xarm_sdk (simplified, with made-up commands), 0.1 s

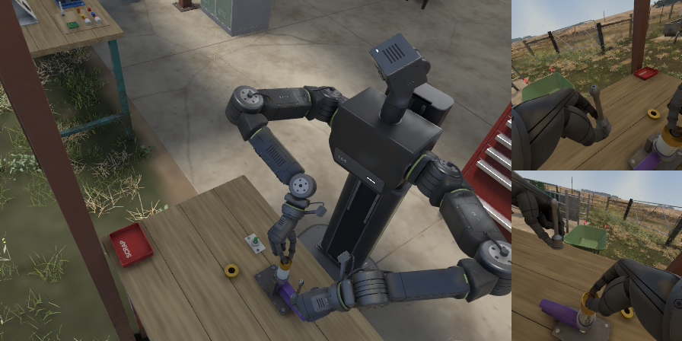R 504 58 989, 9 48 -87, 98 -18 0, 3, tips 13 26 105, 14 46 106, 6 36 59, -8 34 53, -18 33 48. L 584 166 1029, -15 -44 -88, -95 31 0, 7, tips 13 -25 105, 13 -52 105, 6 -38 53, -9 -36 47, -18 -35 43. Base. Camera 1005 346 1930, -51 -45 -73, -73 68 9
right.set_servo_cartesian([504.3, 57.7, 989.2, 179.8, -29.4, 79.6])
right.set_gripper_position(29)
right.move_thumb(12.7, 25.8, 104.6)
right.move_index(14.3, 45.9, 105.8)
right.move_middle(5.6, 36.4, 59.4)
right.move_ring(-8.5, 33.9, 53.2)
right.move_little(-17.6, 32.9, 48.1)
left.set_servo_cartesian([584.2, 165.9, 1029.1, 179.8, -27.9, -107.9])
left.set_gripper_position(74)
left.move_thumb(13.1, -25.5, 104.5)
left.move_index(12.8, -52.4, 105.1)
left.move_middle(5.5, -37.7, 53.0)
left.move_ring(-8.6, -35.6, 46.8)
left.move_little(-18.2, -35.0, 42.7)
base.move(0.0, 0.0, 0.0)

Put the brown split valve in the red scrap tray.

right.set_servo_cartesian([504.0, 57.1, 991.5, 179.8, -29.4, 79.6])
right.set_gripper_position(2)
right.move_thumb(12.8, 34.4, 101.8)
right.move_index(15.0, 36.9, 102.8)
right.move_middle(5.5, 36.4, 57.3)
right.move_ring(-8.5, 34.0, 51.5)
right.move_little(-17.1, 32.9, 46.5)
left.set_servo_cartesian([584.1, 165.7, 1029.3, 179.8, -27.9, -107.9])
left.set_gripper_position(0)
left.move_thumb(14.0, -36.9, 100.9)
left.move_index(14.8, -40.5, 101.1)
left.move_middle(5.5, -37.2, 53.6)
left.move_ring(-8.9, -35.0, 47.4)
left.move_little(-17.6, -34.2, 43.4)
base.move(0.0, -0.1, 0.0)
